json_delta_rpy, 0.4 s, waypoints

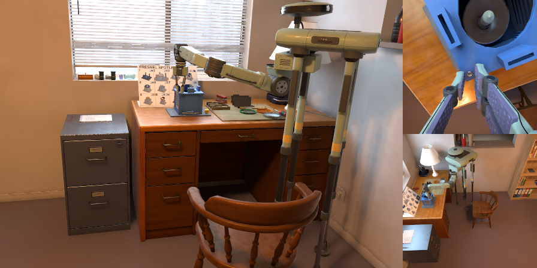R 805 38 165, 0 0 -100, -96 -29 0, 16. Base. Camera -252 1900 576, 41 -86 -31, -89 -45 5

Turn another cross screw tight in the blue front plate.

{"arm": {"position": {"x": -4.7, "y": -3.9, "z": 0.8}, "rotation": {"roll": -0.1, "pitch": 0.0, "yaw": 55.0}}}
